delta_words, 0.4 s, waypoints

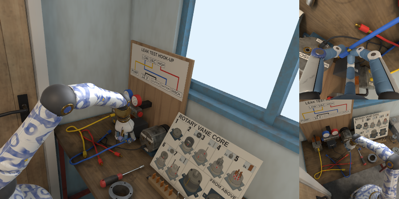R -54 636 897, 10 96 26, -82 -7 56, 9, tips 0 -18 146, 5 8 144, -5 9 142. Base. Camera 1536, 4 41 91, 99 -10 0

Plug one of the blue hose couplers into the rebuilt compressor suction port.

R right 41 down 15 away 3 tipnear 1 cw 4 close 1t500524487i478483481m517485486 B500500500
